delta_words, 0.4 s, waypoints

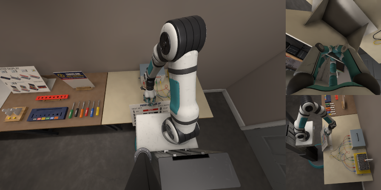R 63 757 299, 5 87 -50, 97 -15 -16, 5, tips 0 -11 145, 7 -3 143, 6 7 144, -7 9 145, -11 -3 145. Base. Camera 1792, 0 89 45, 100 0 0

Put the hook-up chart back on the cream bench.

R right 2 up 21 near 11 tipaway 0 open 3t500518488i480508484m485481482r516479481l525507482 B500500500
